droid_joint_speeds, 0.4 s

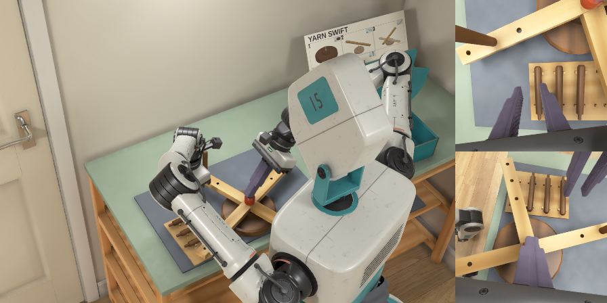R joints 121 60 -128 131 -81 42 172, 382 -127 863, 17 48 -86, 94 -33 0, 0. L joints 114 -1 -129 75 -52 58 -44, 511 -21 833, 5 -8 -100, -98 19 -7, 30. Torso joints 274. Base. Camera -338 911 2284, 43 -56 -71, -77 -63 3

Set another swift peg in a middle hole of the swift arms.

[0.00, 0.00, 0.00, 0.00, -0.01, 0.00, 0.00, 1.00, -0.21, -0.35, 0.09, -0.32, -0.45, 0.61, 0.13, 0.76, 0.002, 0.000, 0.000, 0.000]
